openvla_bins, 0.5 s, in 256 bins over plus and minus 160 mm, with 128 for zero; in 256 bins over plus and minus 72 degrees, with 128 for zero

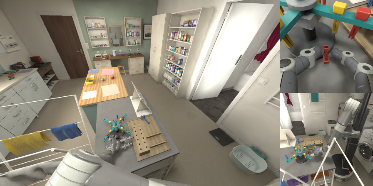R -192 407 849, 11 -7 99, 99 11 -10, 19, tips 0 -22 176, 30 125 157, 0 20 178, -30 125 157. Base. Camera 1739, 0 -81 -58

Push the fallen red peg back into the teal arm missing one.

128 128 129 128 128 128 14 128 133 128 128 128 128 128 124 128 128 128 128 128 128 128
